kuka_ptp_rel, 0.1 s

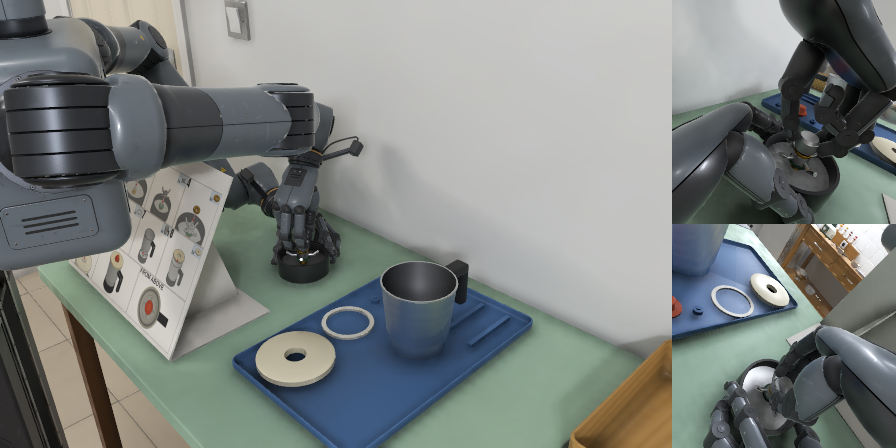R joints 85 -9 -87 54 106 -106 -146, 419 140 67, 1 0 -100, -69 -72 0, 19, tips 17 31 122, 25 66 124, 6 67 124, -13 41 57. L joints 47 77 -104 107 38 33 76, 424 154 24, -27 -79 -55, -92 38 -10, 93, tips 16 10 123, 29 -102 125, 6 -96 126, -14 -43 56. Torso joints 676. Base. Camera 140 -845 618, 29 84 -45, 94 -35 -4

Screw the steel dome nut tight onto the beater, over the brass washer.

R: PTP_REL {A1 -1.70, A2 3.38, A3 2.09, A4 2.46, A5 1.98, A6 3.65, A7 10.11}
R: GRIP(4.1)
R: SET_thumb({thumb_x 0.3, thumb_y 1.4, thumb_z -0.5})
L: PTP_REL {A1 -0.02, A2 -0.05, A3 -0.01, A4 -0.07, A5 0.00, A6 0.03, A7 0.01}
L: GRIP(78.0)
L: SET_index({index_x 0.0, index_y -1.1, index_z 0.0})
